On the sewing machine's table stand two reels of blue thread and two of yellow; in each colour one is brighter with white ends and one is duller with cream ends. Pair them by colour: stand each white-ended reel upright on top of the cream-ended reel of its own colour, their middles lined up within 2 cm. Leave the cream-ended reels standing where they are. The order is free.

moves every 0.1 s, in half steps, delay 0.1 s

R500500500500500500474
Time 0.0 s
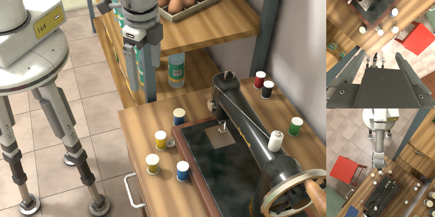C546 R486636408500600500450500413080e425533453

R501504497499498498500
R502512492495494493500
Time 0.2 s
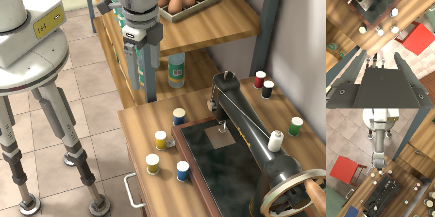C546 R486636408500600500451500413059e425533453

R505524482494488487500
R508534473491482480500
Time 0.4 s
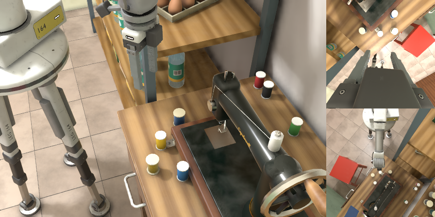C546 R487638406504600498454500411054e424533453

R511544466489478474500
R511546463488476472500
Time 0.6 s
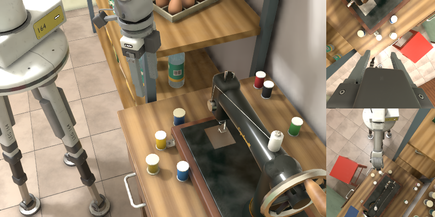C546 R488642403513599495460500408054e423533450

R512548465489476469500
R514548464490474468500
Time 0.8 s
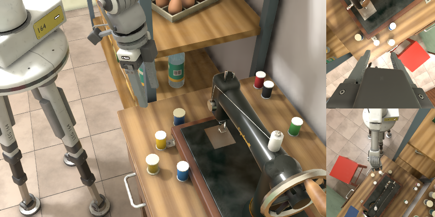C546 R489648399526596492470500405054e421534447

R512550465492474467500
R512548465493474468500
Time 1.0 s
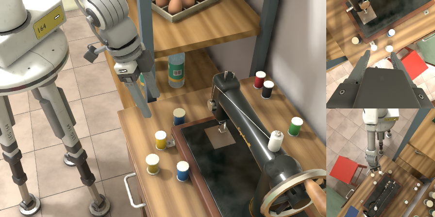C546 R490652396534594492477500403054e418535440

R512548468493474468500
R512546468495474467500
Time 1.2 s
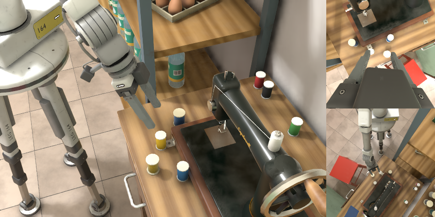C546 R491656393544590494485500401054e413539430

R512546468497474468500
R512544468499474467500
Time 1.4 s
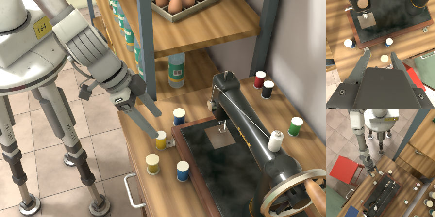C546 R492661390554584497494500400054e405546418

R513544469501474466500
R512544468501476466500
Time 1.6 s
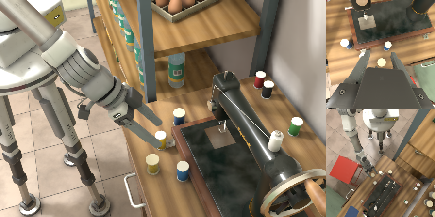C546 R494665387563578502503500400054e395557407

R510544469503476466500
R511544470503474466500
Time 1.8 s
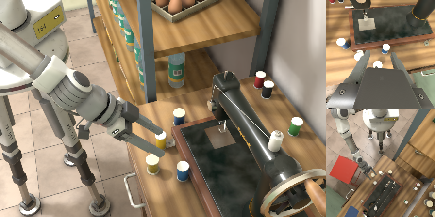C546 R495670383571570508511500401054e387571398

R510542472505474468500
R508542473506476469500
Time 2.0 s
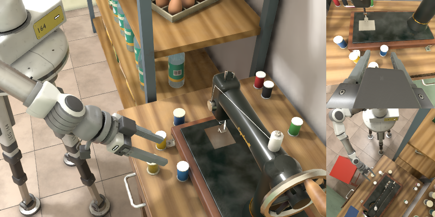C546 R496674380577562516520500402054e380585392

R505534479507482475500
R503526486505486482500
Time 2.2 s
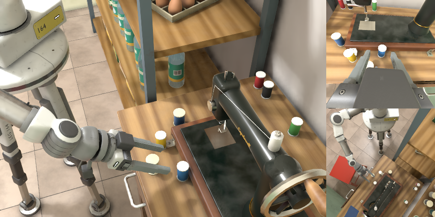C546 R496677378581554522526500404054e377598390

R502514492502492489500
hold
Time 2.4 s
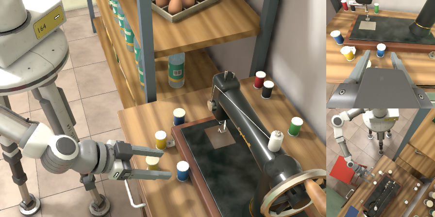C546 R497679377582551526530500405054e376603390

hold
hold
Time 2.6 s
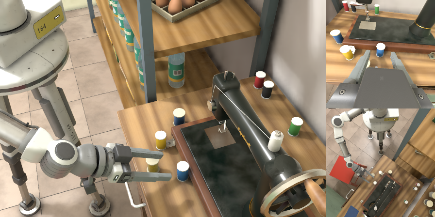C546 R496679377583550526530500405054e376604390

R503502501
R509508503
R519514506
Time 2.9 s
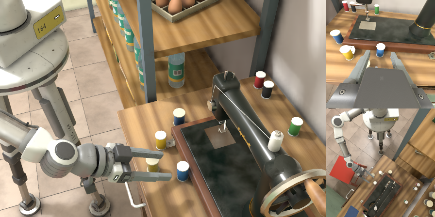C546 R497680377583550526530500405054e377604390

R532522512
R543526514
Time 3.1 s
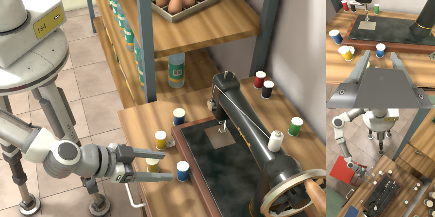C546 R500681378583550526530500405054e379606390

R543526514
R537522511
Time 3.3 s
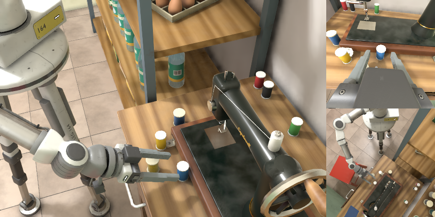C546 R504684380583550526530500405054e383609390

R527518508500500500500
R523516509
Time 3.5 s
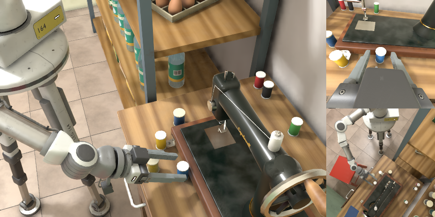C546 R507686380583550526530500405054e386610390

R514508503
R507504503
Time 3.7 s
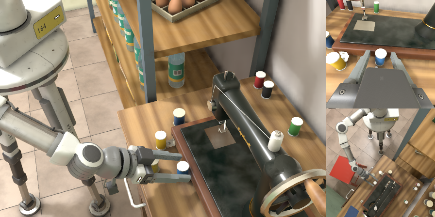C546 R509687381583550526530500405054e388611390

hold
R500500500500500500460
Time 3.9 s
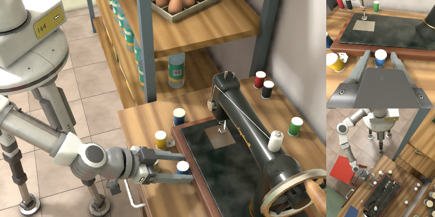C546 R509687381583550526530500405054e388612390

R500500500500500500460
R500500500500500500460
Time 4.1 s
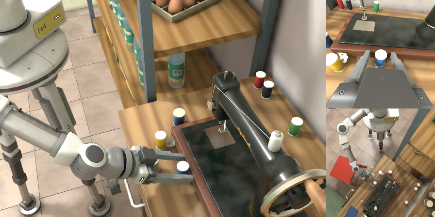C546 R509687381583550526530500405041e388612390

R500500500500500500466
hold
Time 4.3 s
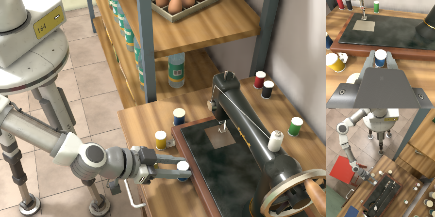C546 R509687381583550526530500405028e388612390

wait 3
R497482499
R493464500
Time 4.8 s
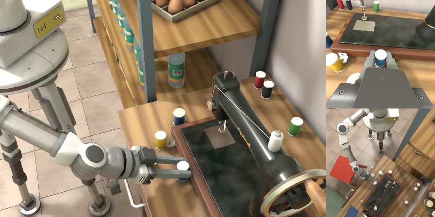C546 R509687381583550526530500405028e388611390

R476444500499500503500
R462438502
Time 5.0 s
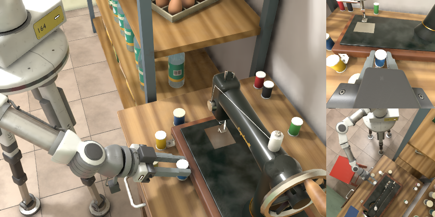C546 R507681381582551526530500405028e385606390

R461442510499500503500
R475454524499500503500
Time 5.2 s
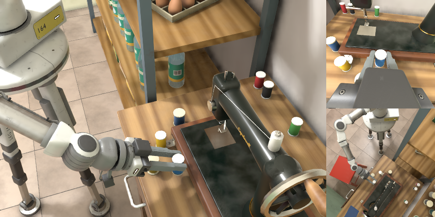C546 R504676381582551525530500405028e381600390

R498462550
R514468573502500499500
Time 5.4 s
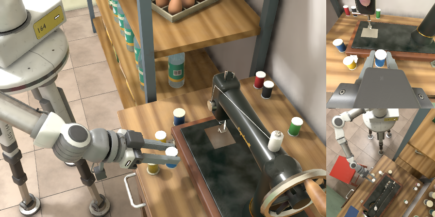C546 R502672384581552525530500405028e380595390

R520474596
R514480609501502497500
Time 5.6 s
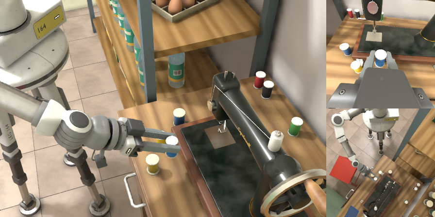C546 R504669392582552525530500404028e379593391

R513484617
R513488617501502497500
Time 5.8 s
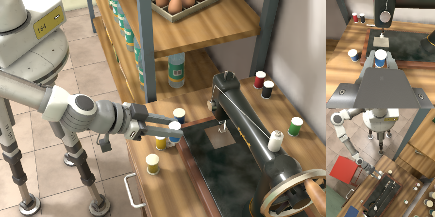C546 R505667403582551525529500404028e379591391

R515498606
R512506591
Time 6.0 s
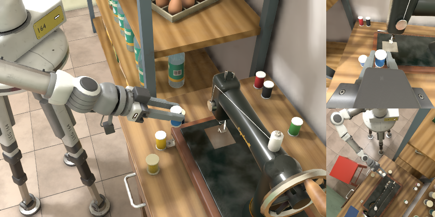C546 R506667414583551524528500404028e381592391

R509518562502500499500
R505524535
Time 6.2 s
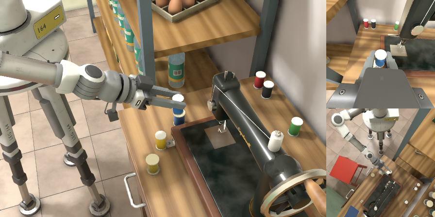C546 R508667423583550524528500404028e383593391

R501520512
R501508504
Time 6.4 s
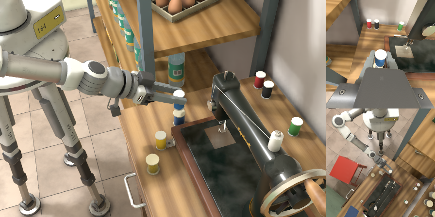C546 R508670425583550525528500404028e383596390

hold
hold
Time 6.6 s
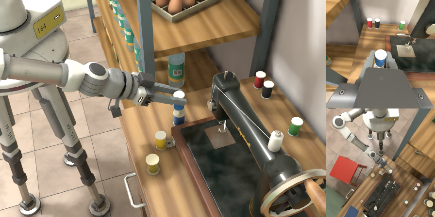C546 R508670426583550525528500404028e383596390

hold
R500512500
R500524500
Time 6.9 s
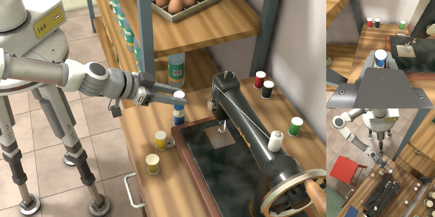C546 R508670425583550525528500404028e383597390

R500528500
R499520498500502500520
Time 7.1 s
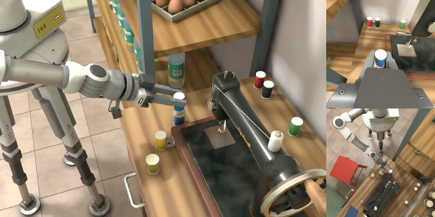C546 R508673426583550525528500404028e384600390

R500512500
R500506500498500501500
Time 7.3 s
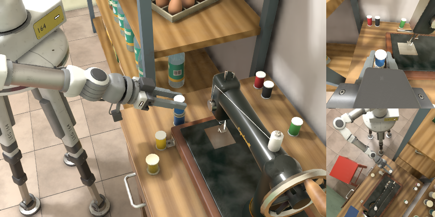C546 R508675425583550524527500404037e383601390

hold
hold
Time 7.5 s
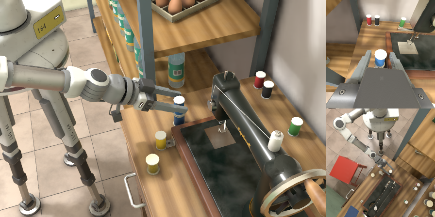C546 R508675425583550524528500404048e384601390

hold
R486492497500500500506
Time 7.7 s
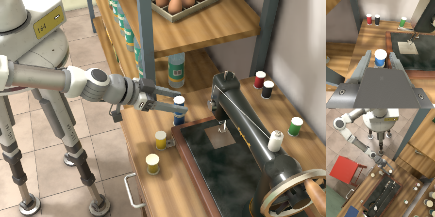C546 R508675425583550524528500404048e384601390

R471482493
R452470487
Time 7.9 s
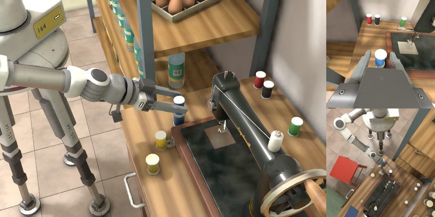C546 R507675425583550524528500404054e381599390

R443466481
R441474475500502500500
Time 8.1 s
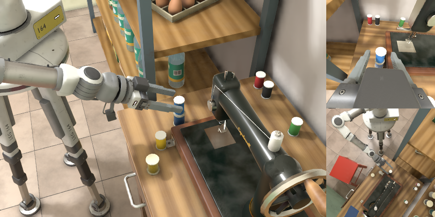C546 R502672424583550524528500404054e376596391

R447488469501504502500
R453514457501510504500
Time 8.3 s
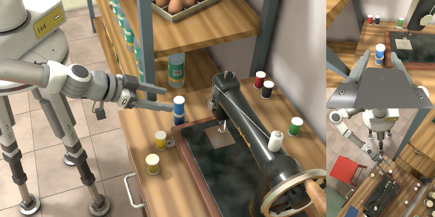C546 R496669421583551523527500404054e369593391

R459534443498516508500
R460550435497518509500
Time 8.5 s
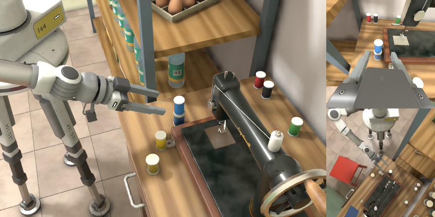C546 R490672415583553519522500402054e366593392

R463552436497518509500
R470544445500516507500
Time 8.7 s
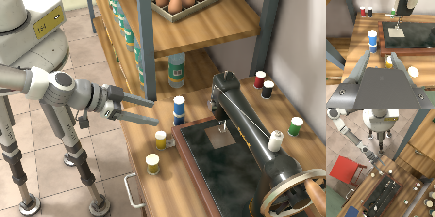C546 R488676410582555514517500401054e364594392

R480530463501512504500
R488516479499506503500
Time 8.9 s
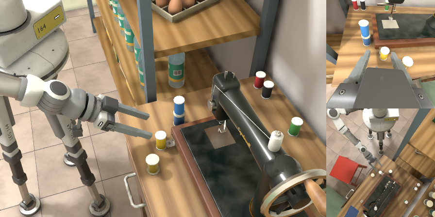C546 R485680405582557510512500401054e362596392

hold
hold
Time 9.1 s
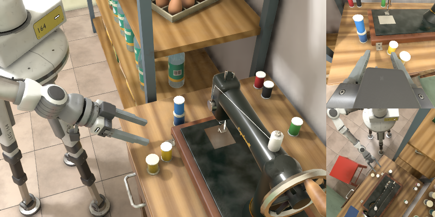C546 R484681403582557509510500401054e362596392

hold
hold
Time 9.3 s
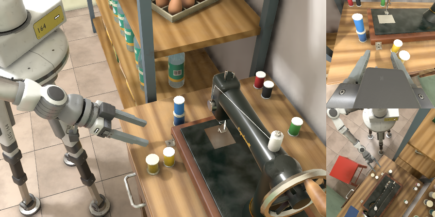C546 R484681404582557509510500401054e362596392

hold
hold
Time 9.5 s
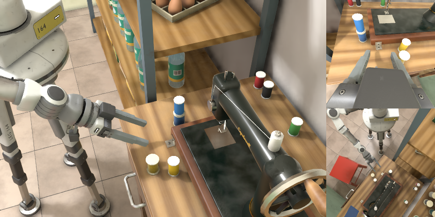C546 R484681404581557509510500401054e362596392

R503488498499500503500
R505476494500498507500
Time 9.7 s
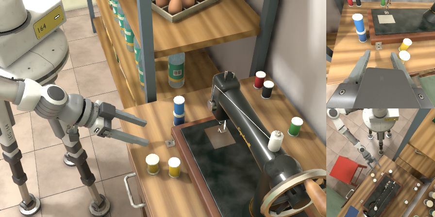C546 R484681404581557509510500401054e363594392

R512470482499496513500
R520476465499496516500
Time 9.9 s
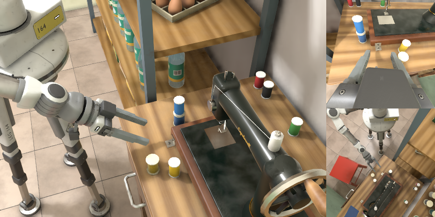C546 R484678403580560509511500401054e367587393

R530490445496496519500
R535504430498496521500
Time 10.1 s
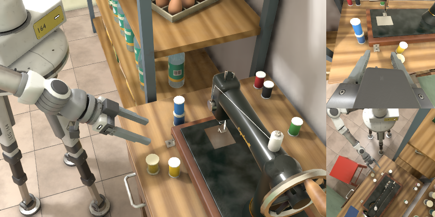C546 R487676399576564510512500401054e374580394

R538514428496496522500e609452517
R534520433496496519500e602470518
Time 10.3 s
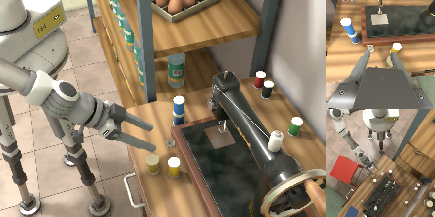C546 R491677390570571510514500401054e384575396

R527518448496498515500
R517514461498498511500
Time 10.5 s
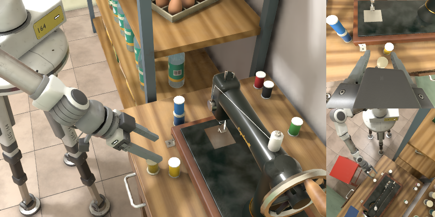C546 R494679386566574510516500401054e393573397

R506508481
hold
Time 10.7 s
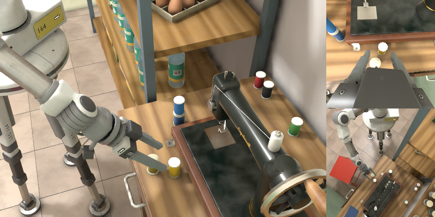C546 R495680382564576511516500401054e396573398

hold
hold
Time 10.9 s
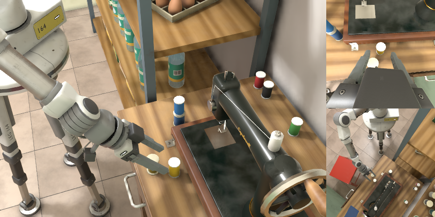C546 R495680382564577510516500401054e396573398

hold
R511512502
R522526504
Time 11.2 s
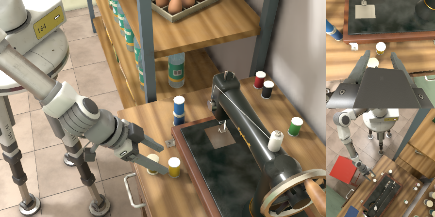C546 R495680382564577510516500401054e397574398

R533542506
R536544507
